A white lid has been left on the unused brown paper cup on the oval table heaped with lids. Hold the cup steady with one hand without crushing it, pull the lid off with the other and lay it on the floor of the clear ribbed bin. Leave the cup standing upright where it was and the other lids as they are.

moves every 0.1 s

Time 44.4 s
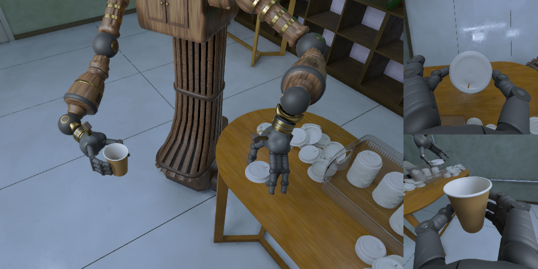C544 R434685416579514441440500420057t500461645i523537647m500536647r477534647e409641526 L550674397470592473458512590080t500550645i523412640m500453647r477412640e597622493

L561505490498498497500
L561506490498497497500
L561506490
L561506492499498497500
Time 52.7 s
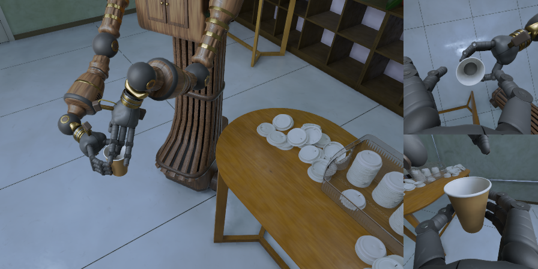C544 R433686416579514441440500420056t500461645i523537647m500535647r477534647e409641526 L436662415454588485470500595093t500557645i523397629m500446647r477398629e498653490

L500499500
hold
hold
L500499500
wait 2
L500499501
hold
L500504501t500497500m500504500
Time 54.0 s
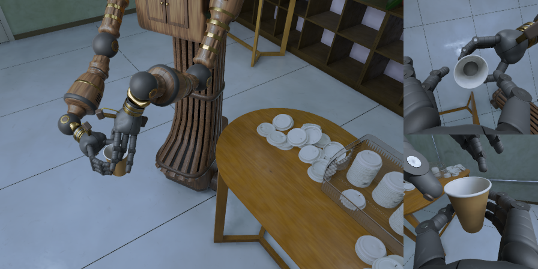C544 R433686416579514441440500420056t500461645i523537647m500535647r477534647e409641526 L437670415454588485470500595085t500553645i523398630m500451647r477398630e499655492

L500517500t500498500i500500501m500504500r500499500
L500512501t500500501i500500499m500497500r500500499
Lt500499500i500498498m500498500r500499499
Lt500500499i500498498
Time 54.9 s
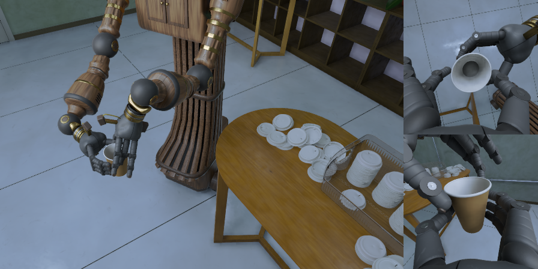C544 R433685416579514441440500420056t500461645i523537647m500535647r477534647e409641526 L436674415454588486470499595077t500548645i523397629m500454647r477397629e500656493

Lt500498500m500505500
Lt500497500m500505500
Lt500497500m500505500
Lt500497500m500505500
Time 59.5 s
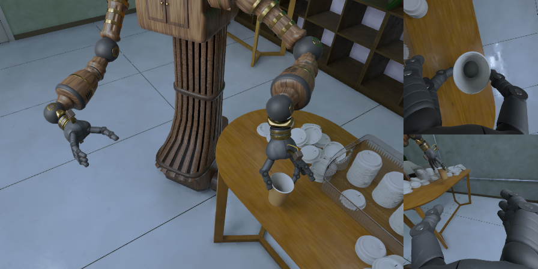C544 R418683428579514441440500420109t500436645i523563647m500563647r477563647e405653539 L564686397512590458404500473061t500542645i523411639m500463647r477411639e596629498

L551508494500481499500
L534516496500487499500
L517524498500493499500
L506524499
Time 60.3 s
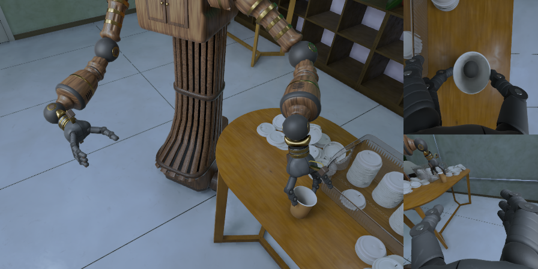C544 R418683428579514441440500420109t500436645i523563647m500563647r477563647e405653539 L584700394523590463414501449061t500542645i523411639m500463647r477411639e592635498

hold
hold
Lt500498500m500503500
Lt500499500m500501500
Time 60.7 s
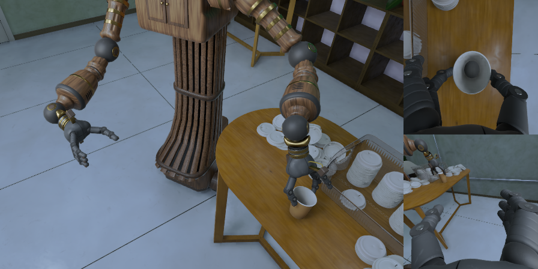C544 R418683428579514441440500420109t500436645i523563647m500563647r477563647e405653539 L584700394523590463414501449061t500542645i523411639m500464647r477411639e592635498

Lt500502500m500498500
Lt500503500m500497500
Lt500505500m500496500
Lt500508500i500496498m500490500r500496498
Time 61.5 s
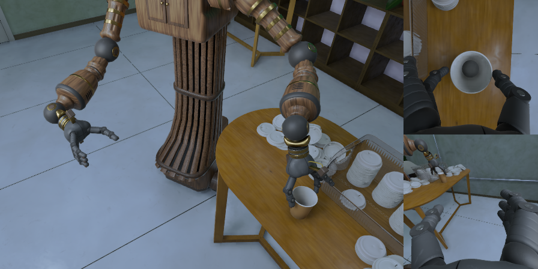C544 R418683428579514441440500420109t500436645i523563647m500563647r477563647e405653539 L584700394523590463414501449085t500552645i523401632m500449647r477401632e592635498

L500497500t500507500i500496497m500493500
L500491500t500509500m500491500r500497498
L500483501i500499499
L500477501
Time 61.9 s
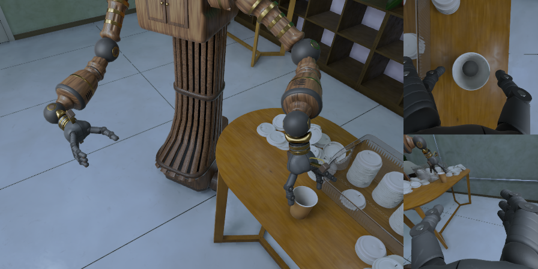C544 R418683428579514441440500420109t500436645i523563647m500563647r477563647e405653539 L584697394523590463414501449100t500559645i523398630m500442647r477397629e594632498

L499473502
L498471505i500499499
L496468507
L495467509
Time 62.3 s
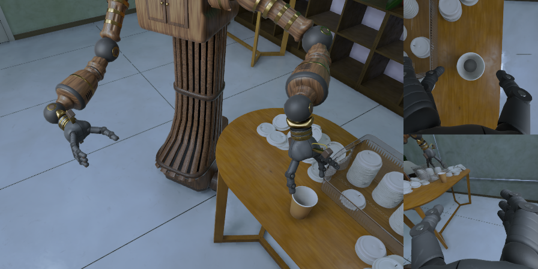C544 R418683428579514441440500420109t500436645i523563647m500563647r477563647e405653539 L583682397523590462414501449103t500561645i523398629m500441647r477397629e601620497

L495471508
L496479506
L498488504
hold
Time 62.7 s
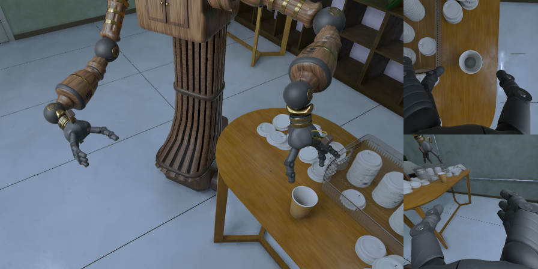C544 R418683428579514441440500420109t500436645i523563647m500563647r477563647e405653539 L581674399523590463414501449103t500561645i523398629m500441647r477397629e606604495

hold
hold
hold
hold
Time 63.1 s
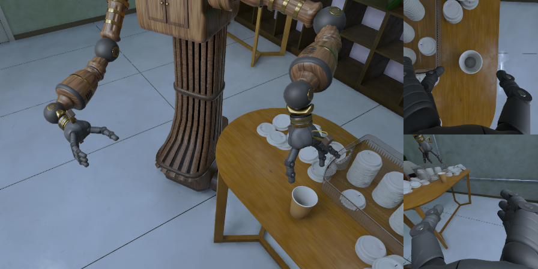C544 R418683428579514441440500420109t500436645i523563647m500563647r477563647e405653539 L581674399523590463414501449103t500561645i523398629m500441647r477397629e606604495

hold
hold
hold
hold
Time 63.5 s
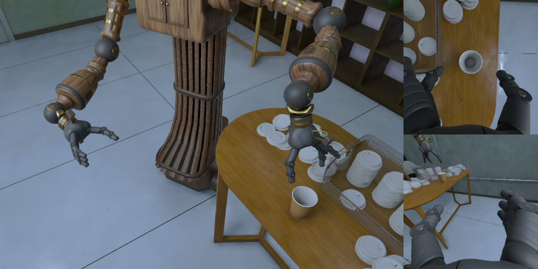C544 R418683428579514441440500420109t500436645i523563647m500563647r477563647e405653539 L581674399523590463414501449103t500561645i523398629m500441647r477397629e606604495

hold
hold
hold
hold
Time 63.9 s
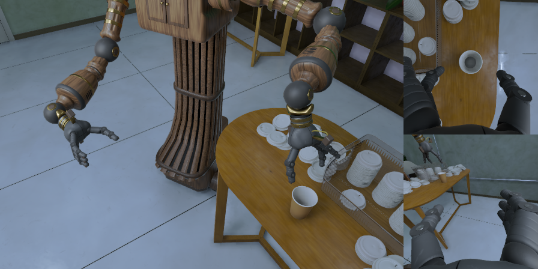C544 R418683428579514441440500420109t500436645i523563647m500563647r477563647e405653539 L581674399523590463414501449103t500561645i523398629m500441647r477397629e606604495

done
